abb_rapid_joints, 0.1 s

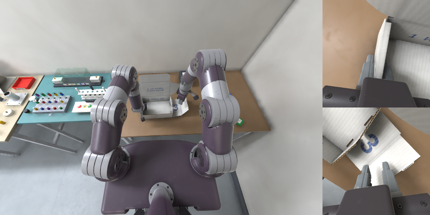R joints -3 46 16 94 0 24 -54, 473 -166 114, 0 0 -100, 84 -54 0, 25. L joints -11 60 18 105 12 -33 2, 483 134 25, 49 2 -87, 5 -100 0, 14. Torso joints 771. Base. Camera 7 -3 850, 49 -2 -87, -3 -100 0
T_ROB_R: MoveAbsJ [-3.2,45.9,15.5,94.3,-0.2,24.2,-53.9], vmax, fine, tool0;
T_ROB_R: g_MoveTo 25.4;
T_ROB_L: MoveAbsJ [-10.8,60.2,17.8,105.4,12.2,-32.7,1.6], vmax, fine, tool0;
T_ROB_L: g_MoveTo 13.5;
Set_torso [771.1];
Set_base [0.0,0.0,0.0];

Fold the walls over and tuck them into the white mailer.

T_ROB_R: MoveAbsJ [1.7,45.7,15.3,93.6,-0.5,25.7,-37.7], vmax, fine, tool0;
T_ROB_R: g_MoveTo 21.4;
T_ROB_L: MoveAbsJ [-10.9,61.4,18.4,104.7,11.9,-34.8,2.0], vmax, fine, tool0;
T_ROB_L: g_MoveTo 9.7;
Set_base [0.0,-0.1,0.0];
